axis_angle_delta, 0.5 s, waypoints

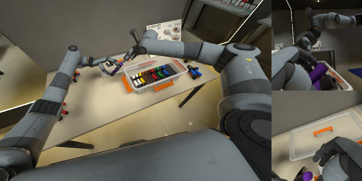R 661 -54 247, -12 75 -65, 87 -23 -43, 44, tips 17 16 124, 26 77 125, 6 78 124, -13 40 66. L 595 36 221, -46 -62 -64, -33 78 -52, 54, tips 16 -12 124, 27 -86 125, 6 -81 125, -14 -43 57. Base. Camera 120 -14 660, 55 -11 -83, -20 -98 0

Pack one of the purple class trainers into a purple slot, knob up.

right position: 0.0 -0.4 -0.1; rotation: -0.76 -0.43 0.49 0.4; gripper: 4.4; thumb: 0.0 -0.1 0.0; index: 0.0 0.1 0.0; middle: 0.0 0.0 0.0; ring: 0.0 0.1 -0.1
left position: 0.1 -0.2 0.0; rotation: 0.11 -0.86 0.51 0.1; gripper: 4.0; thumb: 0.2 -3.1 -0.7; index: -0.1 1.3 -0.1; middle: 0.0 1.9 -0.5; ring: 0.0 0.0 0.0
base: 0.0 0.0 0.0
